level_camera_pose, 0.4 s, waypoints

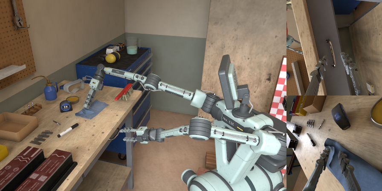R -343 732 1353, -35 73 -58, 7 64 76, 30. L -108 862 1225, -81 33 49, 32 94 -11, 45. Camera 926, 0 44 90, 100 0 0
R414683588465573442507564576030 L473715556419533549532594489045

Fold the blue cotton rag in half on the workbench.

R413684583465573442507564577030
